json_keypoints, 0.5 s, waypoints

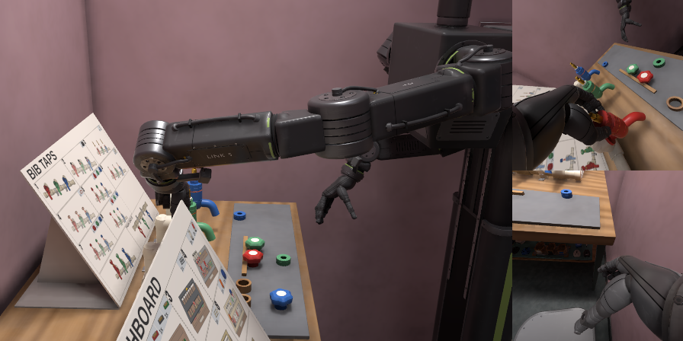R 207 -198 -25, -3 54 -84, 84 -44 -31, 81, tips 13 -10 103, 18 89 104, 3 90 105, -11 90 102, -24 88 86. L 614 169 139, 1 0 -100, 16 99 0, 23, tips 14 -21 104, 21 -57 105, 5 -55 105, -8 -35 47, -18 -35 43. Camera 574 1099 570, -11 -94 -33, -99 10 3
{"right": {"points": [210.8, -262.9, 76.3, 165.2, -175.8, -9.0, 249.7, -220.6, -40.5], "thumb": [12.6, -10.4, 103.3], "index": [17.7, 89.0, 104.3], "middle": [3.3, 89.6, 105.3], "ring": [-10.5, 89.9, 102.2], "little": [-23.7, 87.8, 85.8]}, "left": {"points": [612.8, 168.7, 259.2, 616.9, 189.8, 139.2, 610.2, 147.6, 139.2], "thumb": [14.4, -21.0, 104.2], "index": [21.0, -57.3, 105.2], "middle": [5.1, -55.3, 105.0], "ring": [-8.1, -35.5, 47.3], "little": [-18.2, -34.6, 43.1]}}

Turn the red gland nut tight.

{"right": {"points": [210.8, -262.5, 76.3, 165.3, -175.4, -9.0, 249.7, -220.2, -40.4]}, "left": {"points": [614.5, 168.7, 259.6, 606.3, 192.3, 139.8, 621.7, 146.7, 139.5], "thumb": [14.8, -17.9, 104.4], "index": [21.2, -59.8, 105.2], "middle": [4.6, -58.6, 105.3], "ring": [-8.2, -34.9, 47.9], "little": [-17.9, -34.7, 43.0]}}
